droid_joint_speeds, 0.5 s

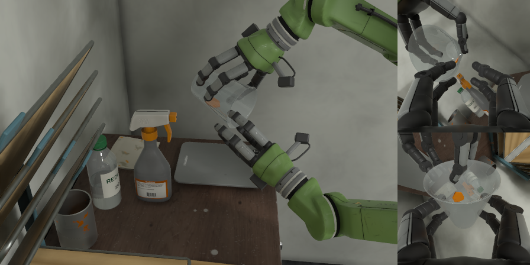R joints -18 -41 60 99 14 -90 -5, 510 -112 274, 70 1 -72, 48 74 47, 65, tips 18 -41 146, 18 40 147, -18 36 146, -18 -37 146. L joints -35 -7 3 68 -17 56 25, 483 -89 206, 75 -55 37, -12 -66 -74, 29, tips 18 23 146, 18 -23 147, -18 -22 147, -18 22 147. Torso joints 831. Camera 468 644 659, 9 -84 -54, -99 -10 0

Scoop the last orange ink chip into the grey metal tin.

[-0.30, -0.08, -0.20, 0.17, -0.64, 0.31, 0.09, 0.60, 0.000, 0.000, 0.000, 0.000, 0.000, 0.000, 0.000, 0.000, 0.000, 0.000, 0.000, 0.000, 0.00, 0.18, -0.10, -0.22, -0.10, 0.35, -0.11, 0.77, 0.000, 0.000, 0.000, 0.000, 0.000, 0.000, 0.000, 0.000, 0.000, 0.000, 0.000, 0.000, 0.000]
